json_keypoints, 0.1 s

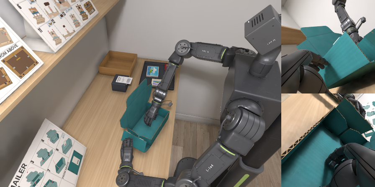R 453 -29 815, 2 0 -100, 23 97 0, 51, tips 13 8 105, 18 72 106, 3 70 105, -10 71 102, -23 73 92. L 495 216 853, 27 -71 -65, -24 61 -76, 81, tips 13 8 104, 17 -87 105, 3 -87 106, -10 -88 102, -23 -83 88. Base. Camera 252 688 1763, 27 -68 -69, -93 -38 1
{"right": {"points": [450.2, -28.5, 934.9, 444.9, -63.1, 814.8, 460.9, 5.7, 815.0], "thumb": [12.7, 7.8, 104.7], "index": [17.6, 72.0, 105.5], "middle": [3.3, 70.2, 105.3], "ring": [-10.3, 70.8, 102.2], "little": [-23.2, 72.9, 91.6]}, "left": {"points": [461.6, 301.4, 931.4, 482.6, 246.9, 815.1, 506.6, 186.0, 891.5], "thumb": [12.7, 8.0, 104.1], "index": [17.4, -86.7, 104.9], "middle": [3.4, -86.6, 105.6], "ring": [-10.2, -87.5, 102.2], "little": [-22.9, -83.3, 88.2]}, "base": [0.0, 0.0, 0.000]}

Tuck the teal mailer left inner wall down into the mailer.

{"right": {"points": [448.3, -32.7, 922.1, 442.4, -67.6, 801.9, 458.8, 2.7, 802.4], "thumb": [16.8, 4.9, 105.2], "index": [17.7, 70.1, 105.5], "middle": [3.3, 69.2, 106.0], "ring": [-10.2, 70.8, 102.2], "little": [-23.2, 72.7, 91.1]}, "left": {"points": [462.7, 300.6, 930.9, 483.5, 246.3, 814.5, 507.5, 185.2, 890.7], "thumb": [12.8, 7.7, 104.4], "index": [17.6, -87.2, 105.5], "middle": [3.3, -86.7, 105.6], "ring": [-10.3, -87.2, 102.2], "little": [-24.1, -86.1, 86.7]}, "base": [0.0, -0.1, 0.000]}
